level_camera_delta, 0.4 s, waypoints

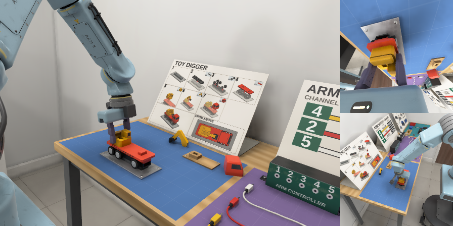R -113 306 713, 16 98 -14, 66 0 75, 43. Camera 372, 2 30 95, 100 -7 0

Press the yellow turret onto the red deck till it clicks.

R500497500500500499491
